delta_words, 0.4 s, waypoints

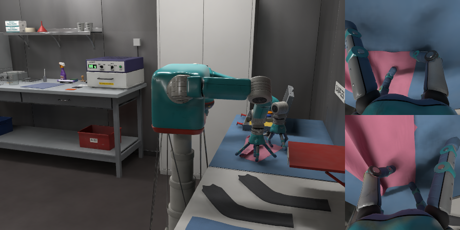R 417 615 1521, 0 100 1, -13 1 -99, 44, tips 0 -28 123, 94 0 111, 0 30 123, -96 0 109. L 580 616 1697, 1 100 0, 99 -1 12, 44, tips 0 29 123, 96 0 108, 0 -28 122, -95 0 109. Base. Camera 628, 0 25 97, 100 1 0

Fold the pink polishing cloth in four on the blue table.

R right 1 down 5 away 5 tipaway 0 close 17t500508500i503500497m500500501r500500500 L left 6 down 4 tipaway 0 close 35t500485495i493500506m500520493r507500505 B500500500
